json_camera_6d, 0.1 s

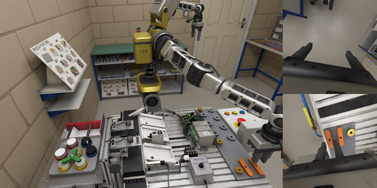R 443 248 609, 4 85 53, -100 8 -5, 25. L 442 -465 1323, 4 85 53, -10 -52 85, 110. Base. Camera 1485, -4 -85 -53
{"right": {"position": [0.443, 0.248, 0.609], "rotation": [0.082, 0.526, -0.846, -0.996, 0.080, -0.047], "gripper": 0.025}, "left": {"position": [0.442, -0.465, 1.323], "rotation": [-0.994, 0.090, -0.068, -0.105, -0.523, 0.846], "gripper": 0.110}, "base": [0.000, 0.000, 0.000]}

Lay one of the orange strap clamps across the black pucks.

{"right": {"position": [0.443, 0.252, 0.611], "rotation": [0.082, 0.526, -0.846, -0.996, 0.080, -0.046], "gripper": 0.025}, "left": {"position": [0.442, -0.465, 1.323], "rotation": [-0.994, 0.089, -0.068, -0.105, -0.523, 0.846], "gripper": 0.110}, "base": [0.000, 0.000, 0.000]}
